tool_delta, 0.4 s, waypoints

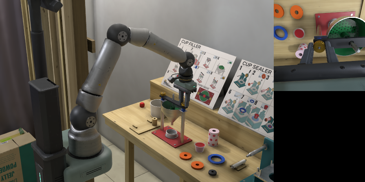R 231 845 1740, 0 100 0, -63 0 78, 27. Camera 1075, 0 41 91, 100 0 0

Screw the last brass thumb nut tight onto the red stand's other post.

R500500500500500498512
